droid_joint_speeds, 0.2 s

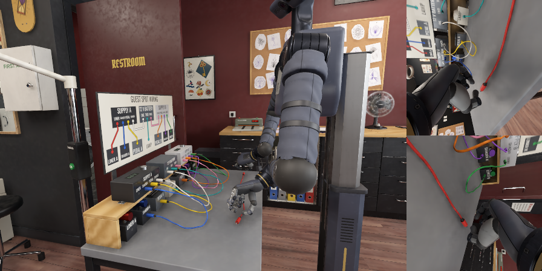R joints 12 54 -86 114 -30 -95 77, 284 -340 33, 5 -65 -75, 100 0 7, 8, tips 17 30 106, 18 64 108, 6 44 74, -10 40 66, -22 39 59. L joints 7 31 -89 109 -42 -103 62, 260 170 30, 19 63 -75, -98 21 -6, 7, tips 18 -31 107, 18 -63 108, 6 -43 74, -10 -40 66, -21 -39 59. Torso joints 852. Base. Camera 180 901 435, 26 -95 -16, -96 -26 -3

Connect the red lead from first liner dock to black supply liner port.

[-0.01, 0.01, 0.00, -0.06, -0.01, 0.05, 0.04, 0.92, 0.000, 0.000, 0.000, 0.000, 0.000, 0.000, 0.000, 0.000, 0.000, 0.000, 0.000, 0.000, 0.000, 0.000, 0.000, 0.00, 0.00, 0.00, 0.00, 0.00, 0.00, 0.00, 0.92, 0.000, 0.000, 0.000, 0.000, 0.000, 0.000, 0.000, 0.000, 0.000, 0.000, 0.000, 0.000, 0.000, 0.000, 0.000, 0.000, 0.000, 0.000, 0.00]
